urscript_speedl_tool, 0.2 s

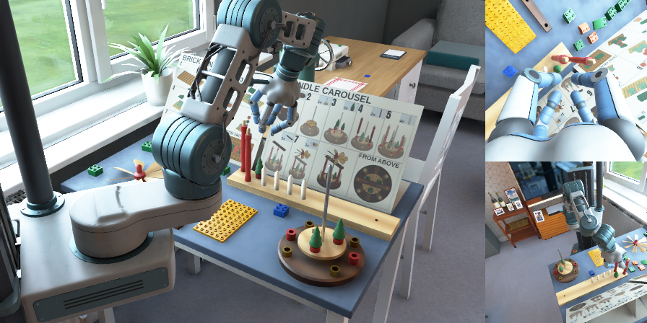R 69 555 1187, -27 94 20, 45 -6 89, 32, tips 0 -25 157, 26 0 157, 0 26 157, -26 0 157. Base. Camera 757, 0 50 87, 100 0 0

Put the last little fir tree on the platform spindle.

speedl(in_tool([-0.044, -0.009, 0.220, 0.00, 0.02, 0.02]), a=5)
rq_move(204)
set_thumb([0.000, 0.000, 0.000])
set_index([0.000, 0.000, 0.000])
set_middle([0.000, 0.000, 0.000])
set_ring([0.000, 0.000, 0.000])
set_base([0.000, 0.000, 0.00])
